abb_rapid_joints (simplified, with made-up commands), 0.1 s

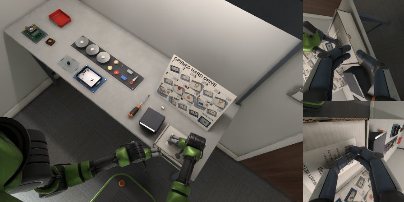R joints -16 12 76 2 -87 -77, 514 1 930, -3 67 -74, -3 74 67, 0, tips 0 1 142, 12 5 146, -12 5 148. L joints -31 -17 111 0 -88 -7, 397 20 961, 57 -42 -71, -55 44 -71, 13, tips 0 16 145, 12 -14 146, -12 -14 147. Torso joints 813. Base. Camera 205 -35 2034, 35 23 -91, 62 -78 5
T_ROB_R: MoveAbsJ [-15.9,11.9,75.5,2.0,-86.9,-76.7], v10, fine, tool0;
T_ROB_R: g_MoveTo 0.0;
T_ROB_R: Set_thumb [0.0,1.1,142.4];
T_ROB_R: Set_index [11.5,4.6,146.1];
T_ROB_R: Set_middle [-11.5,5.2,147.6];
T_ROB_L: MoveAbsJ [-31.0,-17.5,111.0,-0.3,-88.3,-6.7], v10, fine, tool0;
T_ROB_L: g_MoveTo 13.0;
T_ROB_L: Set_thumb [0.0,15.9,145.4];
T_ROB_L: Set_index [11.5,-14.4,146.2];
T_ROB_L: Set_middle [-11.5,-14.1,146.6];
Set_torso [812.8];
Set_base [0.0,0.0,0.0];

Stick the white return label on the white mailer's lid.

T_ROB_R: MoveAbsJ [-15.6,14.7,71.5,1.8,-85.9,-76.9], v200, fine, tool0;
T_ROB_R: Set_thumb [0.0,1.1,143.4];
T_ROB_R: Set_index [11.5,2.6,145.4];
T_ROB_R: Set_middle [-11.5,-2.0,144.5];
T_ROB_L: MoveAbsJ [-38.3,-17.2,107.9,-2.0,-84.8,12.3], v300, fine, tool0;
T_ROB_L: g_MoveTo 13.3;
T_ROB_L: Set_thumb [0.0,16.0,145.5];
T_ROB_L: Set_index [11.5,-13.7,146.1];
T_ROB_L: Set_middle [-11.5,-14.3,146.7];
Set_base [0.0,-0.1,0.0];
